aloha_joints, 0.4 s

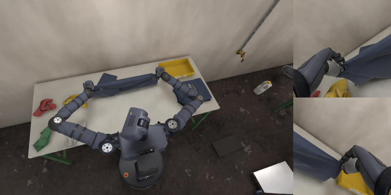R joints 84 63 -79 104 -132 55 -129, 649 -307 1016, 35 0 -94, 94 2 35, 0, tips 14 43 123, 17 59 126, 3 56 125, -12 51 122, -27 53 109. L joints -48 126 38 107 46 -37 82, 639 303 1014, 35 1 -94, -94 -2 -35, 1, tips 17 -42 122, 23 -58 125, 4 -59 125, -13 -54 122, -27 -55 110. Torso joints 640. Base. Camera -212 84 2170, 47 -17 -87, -26 -96 5
[-0.840, 2.203, 0.666, 1.868, 0.801, -0.647, 1.426, 0.01, 0.017, -0.042, 0.122, 0.023, -0.058, 0.125, 0.004, -0.059, 0.125, -0.013, -0.054, 0.122, -0.027, -0.055, 0.110, 1.469, 1.100, -1.372, 1.816, -2.311, 0.954, -2.253, 0.00, 0.014, 0.043, 0.123, 0.017, 0.059, 0.126, 0.003, 0.056, 0.125, -0.012, 0.051, 0.122, -0.027, 0.053, 0.109, 0.640, 0.000, 0.000, 0.000]

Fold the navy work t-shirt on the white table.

[-0.893, 2.108, 0.678, 1.990, 0.610, -0.711, 1.534, 0.00, 0.019, -0.069, 0.108, 0.020, -0.039, 0.117, 0.005, -0.049, 0.121, -0.012, -0.053, 0.122, -0.027, -0.055, 0.110, 1.388, 1.178, -1.382, 1.940, -2.430, 0.921, -2.141, 0.00, 0.019, 0.072, 0.107, 0.020, 0.037, 0.117, 0.004, 0.048, 0.121, -0.012, 0.051, 0.122, -0.027, 0.053, 0.109, 0.640, 0.000, 0.000, 0.001]
